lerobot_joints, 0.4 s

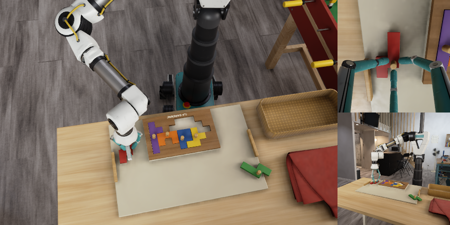R joints 45 55 -65 102 62 -82 -26, 525 -332 37, 0 0 -100, 34 94 0, 24, tips 0 -19 200, 16 9 199, -16 9 200. Torso joints 452. Base. Camera 960 -214 1199, -46 3 -89, 1 100 3
{"j1.pos": 45.0, "j2.pos": 54.6, "j3.pos": -65.3, "j4.pos": 101.9, "j5.pos": 62.5, "j6.pos": -82.1, "j7.pos": -26.2, "grip.pos": 14, "thumb_x.pos": 0.0, "thumb_y.pos": -18.5, "thumb_z.pos": 199.6, "index_x.pos": 15.8, "index_y.pos": 9.5, "index_z.pos": 199.3, "middle_x.pos": -16.4, "middle_y.pos": 9.4, "middle_z.pos": 199.5, "t1.pos": 452.2, "forward.pos": 0.0, "left.pos": 0.0, "turn_left.pos": 0.0}

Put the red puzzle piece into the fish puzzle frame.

{"j1.pos": 45.0, "j2.pos": 54.6, "j3.pos": -65.3, "j4.pos": 101.9, "j5.pos": 62.5, "j6.pos": -82.1, "j7.pos": -26.2, "grip.pos": 6, "thumb_x.pos": 0.0, "thumb_y.pos": -9.8, "thumb_z.pos": 199.6, "index_x.pos": 9.3, "index_y.pos": 5.3, "index_z.pos": 199.3, "middle_x.pos": -9.3, "middle_y.pos": 5.7, "middle_z.pos": 199.5, "t1.pos": 452.2, "forward.pos": 0.0, "left.pos": 0.2, "turn_left.pos": 0.0}
